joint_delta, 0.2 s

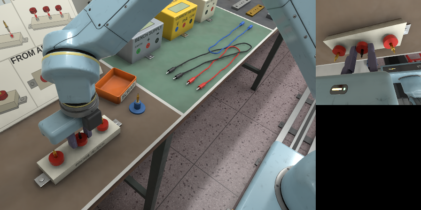R joints 1 45 42 104 -54 55 -133, 516 231 51, 0 0 -100, -3 -100 0, 27. Torso joints 463. Camera 232 410 490, 37 -58 -72, -78 -62 11

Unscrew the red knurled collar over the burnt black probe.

R535527558493443532333482
